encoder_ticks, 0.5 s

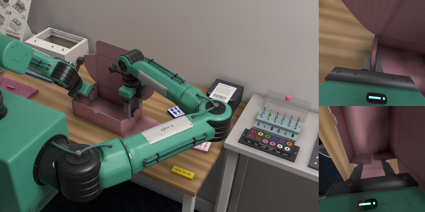R joints 91 34 -87 107 92 -93 -17, 543 -112 77, 0 -1 -100, 100 0 0, 57. L joints 96 37 -105 121 52 -75 90, 578 111 33, 57 -3 -82, -5 -100 0, 10. Torso joints 498. Base. Camera -449 -711 993, 71 35 -61, 47 -88 4
3089,2438,1053,3265,3093,989,1851,57,3135,2467,853,3430,2636,1195,3075,10,498,0,0,2048

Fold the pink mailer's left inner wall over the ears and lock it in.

3080,2437,1046,3261,3088,996,1846,57,3118,2457,833,3419,2610,1206,3087,8,497,0,0,2048
